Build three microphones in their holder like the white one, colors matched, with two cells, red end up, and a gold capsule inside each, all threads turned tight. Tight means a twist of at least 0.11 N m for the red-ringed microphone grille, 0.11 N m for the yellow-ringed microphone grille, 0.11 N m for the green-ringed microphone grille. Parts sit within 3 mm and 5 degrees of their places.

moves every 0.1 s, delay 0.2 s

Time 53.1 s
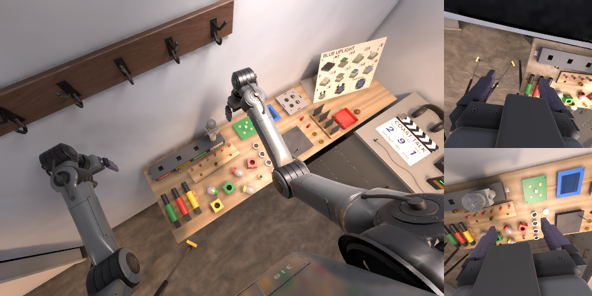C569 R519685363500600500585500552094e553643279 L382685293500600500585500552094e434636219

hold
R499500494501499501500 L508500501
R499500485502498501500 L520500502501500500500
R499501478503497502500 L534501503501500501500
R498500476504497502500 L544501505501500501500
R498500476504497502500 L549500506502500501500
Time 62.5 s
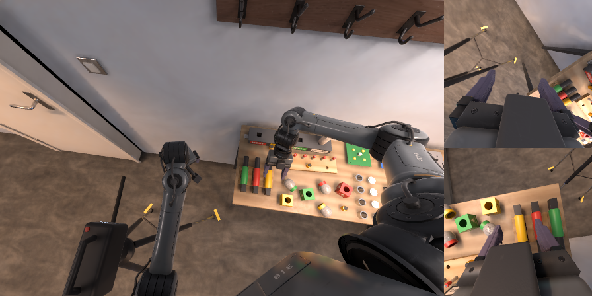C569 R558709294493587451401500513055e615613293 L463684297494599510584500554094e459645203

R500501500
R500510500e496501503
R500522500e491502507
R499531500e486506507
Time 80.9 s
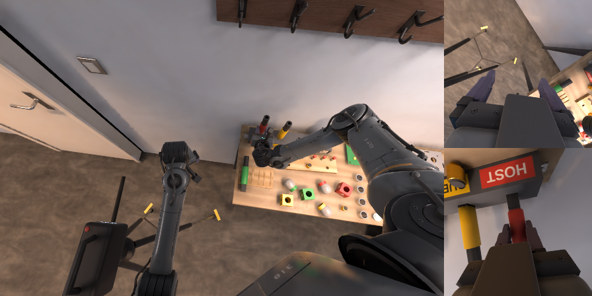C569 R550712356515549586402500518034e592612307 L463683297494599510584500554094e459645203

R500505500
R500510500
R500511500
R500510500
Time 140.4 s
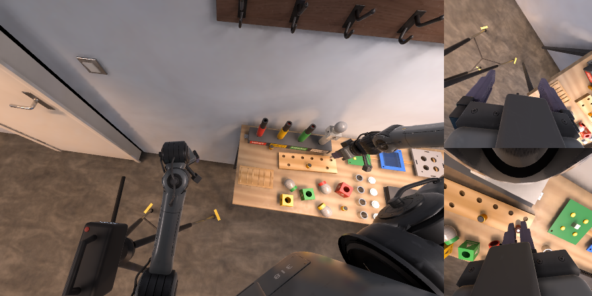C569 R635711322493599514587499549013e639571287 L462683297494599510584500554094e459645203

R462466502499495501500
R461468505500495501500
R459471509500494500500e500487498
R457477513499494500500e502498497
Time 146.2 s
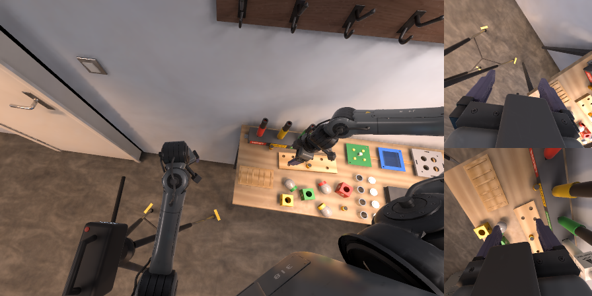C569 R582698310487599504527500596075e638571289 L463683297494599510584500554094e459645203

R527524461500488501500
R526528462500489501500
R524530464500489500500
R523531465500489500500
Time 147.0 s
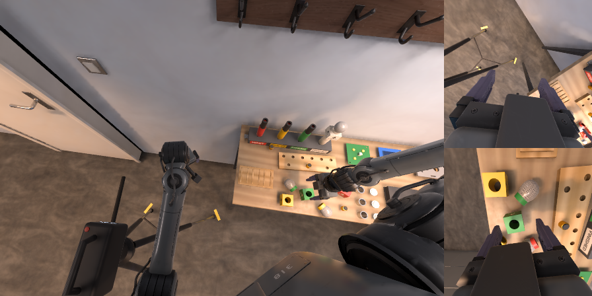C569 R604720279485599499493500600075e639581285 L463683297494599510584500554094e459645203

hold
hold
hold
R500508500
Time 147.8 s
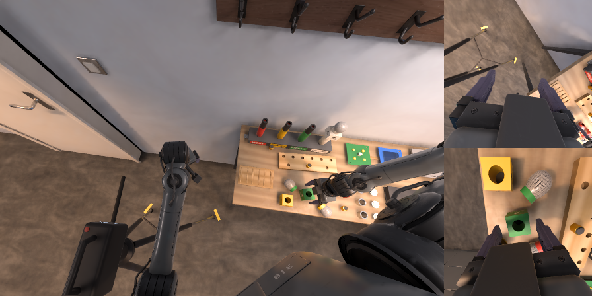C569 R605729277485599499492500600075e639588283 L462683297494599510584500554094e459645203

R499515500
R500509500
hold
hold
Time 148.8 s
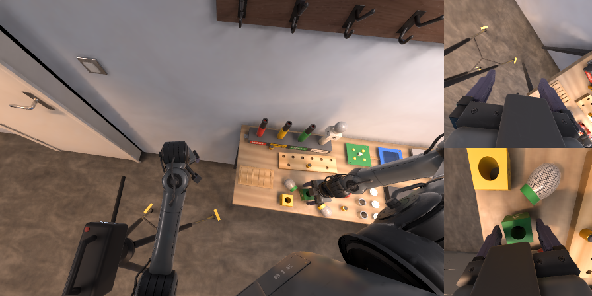C569 R605735277485599499493500600063e637594281 L463683297494599510584500554094e459645203

hold
hold
R500500500500500500496
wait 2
R500488500
R500475503
R501469517500501500500
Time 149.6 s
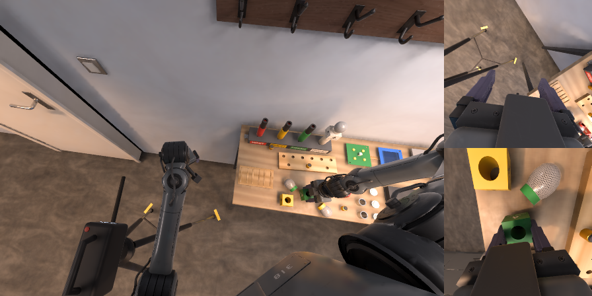C569 R605735277485599499493500600051e638592282 L462683297494599510584500554094e459645203

R499468529500502500500
R498467536500503500500
R499468538499504500500
R499468540500504500500
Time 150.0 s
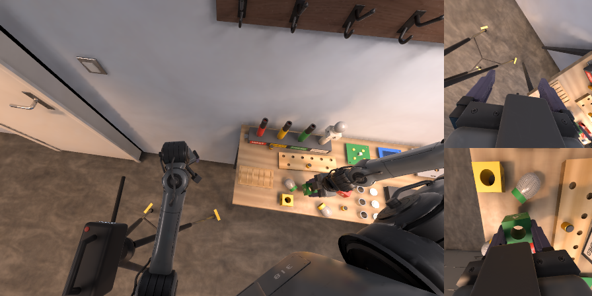C569 R605721286485599500495500600051e639578286 L462683297494599510584500554094e459645203

R499468540500503500500
R499469539500503501500
R499469539500503501500
R498469539500504500500
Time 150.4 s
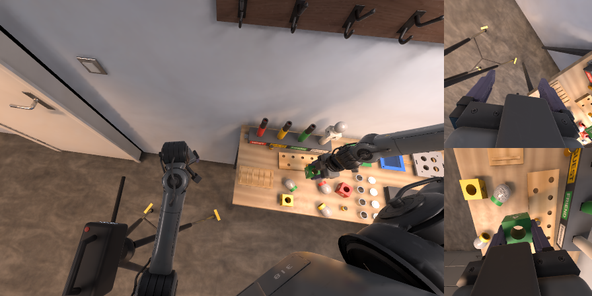C569 R604706303485599500500500600051e639566288 L463683297494599510584500554094e459645203

R498469540500504500500
R499469540500503500500
R500469539500503500500e500495499
R500472541500504500500e501501499
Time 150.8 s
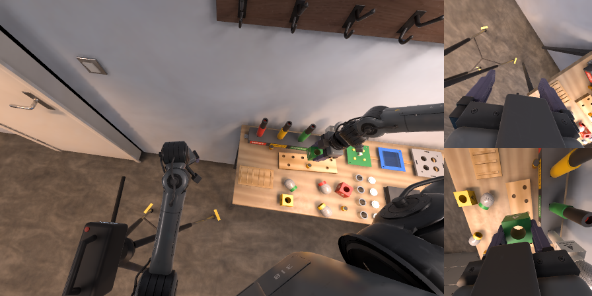C569 R603692321485599501506500600051e638559288 L462683297494599510584500554094e459645203

R500477543500503500500e499511502
R502487541500503500500e498519505
R504496535500503500500
R503503523
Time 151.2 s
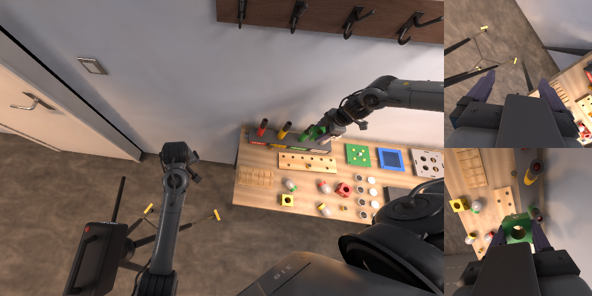C569 R603681340485599502511500599051e638564289 L463684297494599510584500554094e459646203

R501507509
R501506503500500499500
R501503502
R500501501
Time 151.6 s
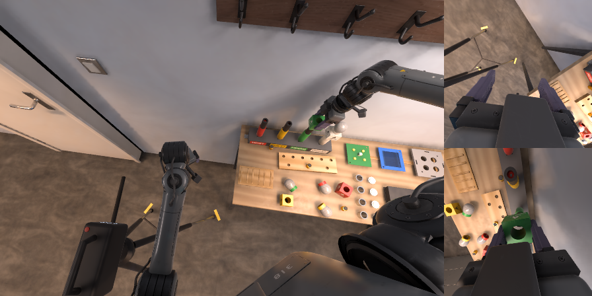C569 R604682348485599502513500599051e637570291 L462683297494599510584500554094e459645203

hold
hold
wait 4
R500504500500499500500
R500507500500498500500
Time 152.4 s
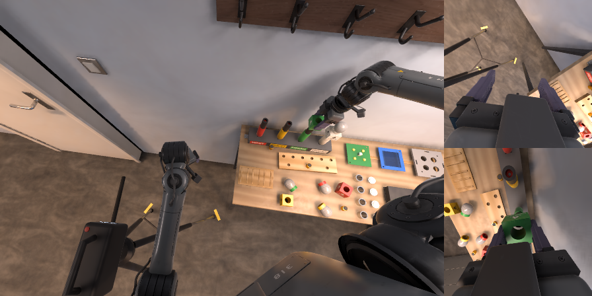C569 R604683348486599502513500599051e637570291 L463683297494599510584500554094e459645203

R500508500
R501507501
hold
hold
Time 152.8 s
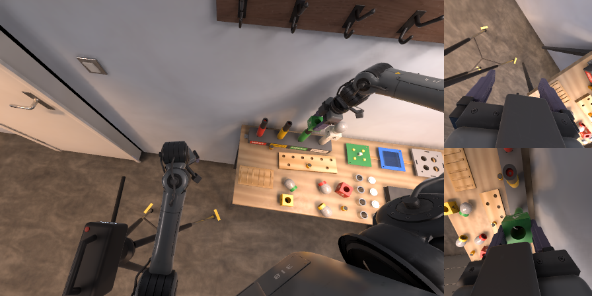C569 R604685348486599502511500599051e636573291 L463683297494599510584500554094e459645203

hold
hold
hold
R500511500
R500522500
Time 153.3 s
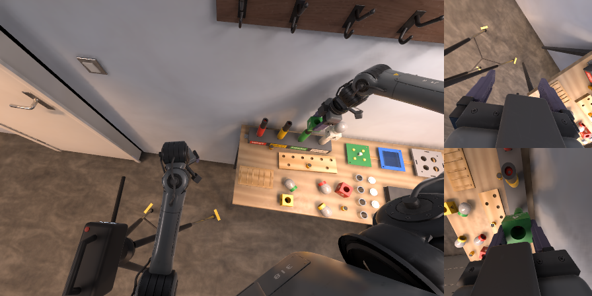C569 R604686348486599502511500599051e636573291 L463683297494599510584500554094e459645203

R500526499
R500525500
R500520500
R500513500
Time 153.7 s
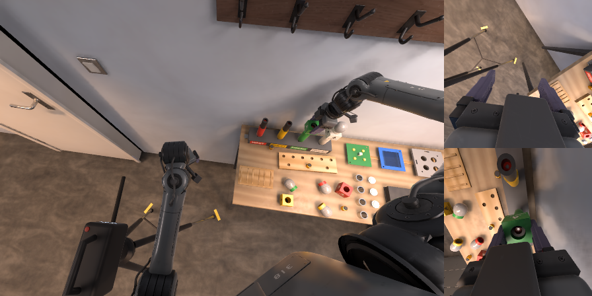C569 R604697348485599501511500599051e634581292 L463683297494599510584500554094e459645203

R501506500
hold
hold
R500501500500500500512
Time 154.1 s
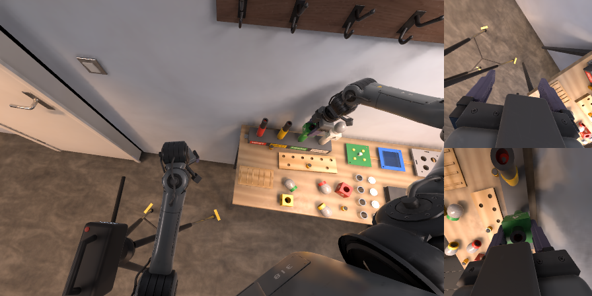C569 R604700348485599502511500599051e633584293 L463683297494599510584500554094e459645203

hold
hold
hold
R499497500
R500486500
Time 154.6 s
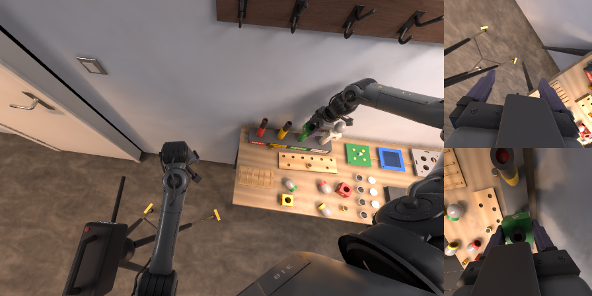C569 R604701348485599502511500599063e633584293 L463683297494599510584500554094e459645203

R500474499
R499467493
R497468483
R494484467
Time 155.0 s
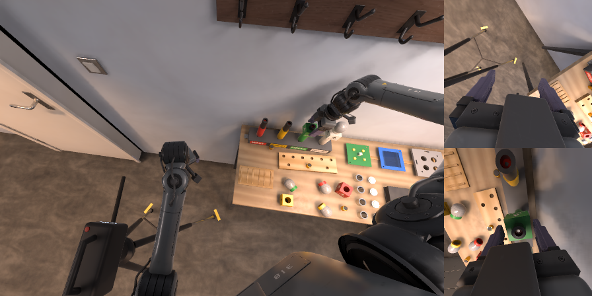C569 R604692348485599502511500599063e636575291 L463683297494599510584500554094e459645203

R490502454
R486515451
R484521453
R483523455
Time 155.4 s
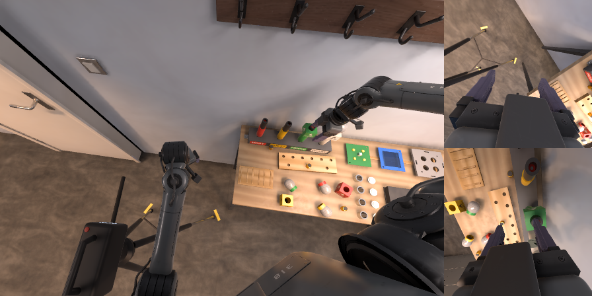C569 R601688332486599502511500599063e638563289 L463683297494599510584500554094e459645203

R483524455
R483524455
R483524455
R483524456
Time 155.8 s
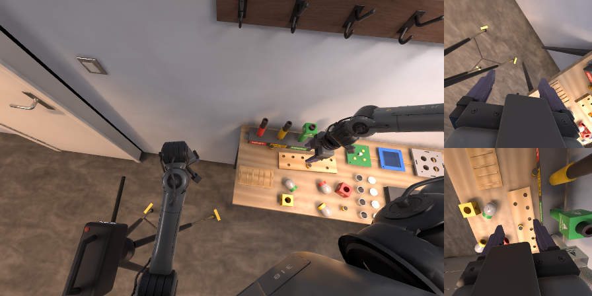C569 R594698311485599502511500599063e639567288 L463683297494599510584500554094e459645203

R484524456
R484524455
R483523455
R483523457
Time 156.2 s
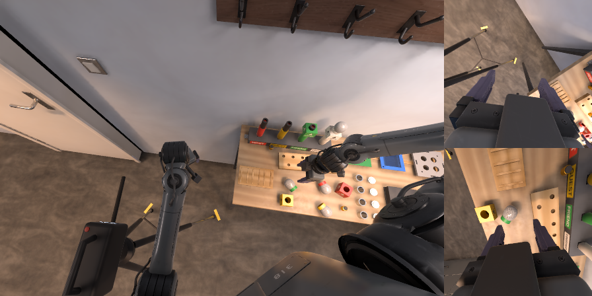C569 R586709291485599502511500599063e638578287 L463683297494599510584500554094e459645203

R485523460
R489520471
R494517483
R498510493
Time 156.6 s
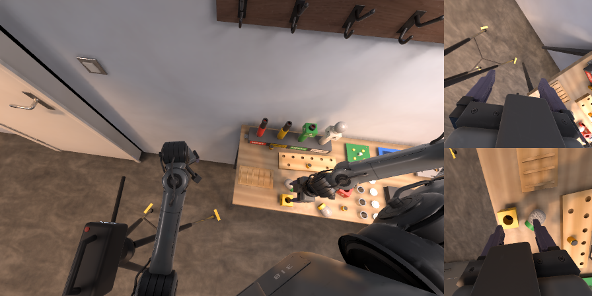C569 R580720273485599501511500599063e637592283 L462683297494599510584500554094e459645203

hold
hold
hold
hold
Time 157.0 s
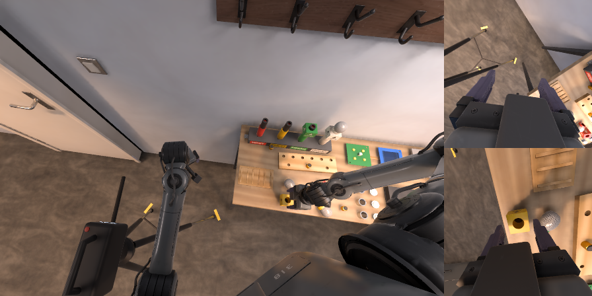C569 R579723270485599502511500599063e637594282 L463683297494599510584500554094e459645203

R500508500500501500500
R500516500
R500519499
R500519500
R500518500
